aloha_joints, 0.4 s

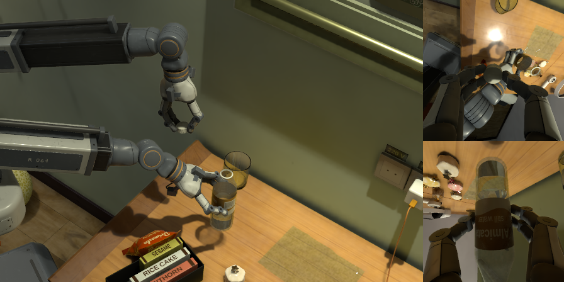R joints 19 75 18 -29 -27 -55, 613 -416 173, 66 -45 -61, 56 83 -1, 52, tips 0 -36 145, 12 35 146, -12 33 146. L joints -39 103 238 6 -95 162, 563 -275 343, 5 -17 -98, 53 -83 17, 23, tips 0 21 145, 12 -20 146, -12 -18 146. Torso joints 690. Camera -59 -1327 1537, 39 58 -71, 86 -51 6
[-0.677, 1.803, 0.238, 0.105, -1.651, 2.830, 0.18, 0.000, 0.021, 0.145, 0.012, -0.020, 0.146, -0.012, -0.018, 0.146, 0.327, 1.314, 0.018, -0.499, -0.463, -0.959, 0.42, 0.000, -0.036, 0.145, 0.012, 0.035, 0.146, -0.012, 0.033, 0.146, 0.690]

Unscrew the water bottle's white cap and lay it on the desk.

[-0.685, 1.716, 0.234, 0.087, -1.585, 2.617, 0.06, 0.000, 0.003, 0.138, 0.012, -0.004, 0.140, -0.012, -0.006, 0.142, 0.438, 1.415, 0.017, -0.193, -0.508, -1.340, 0.30, 0.000, -0.023, 0.142, 0.012, 0.023, 0.145, -0.012, 0.023, 0.145, 0.690]
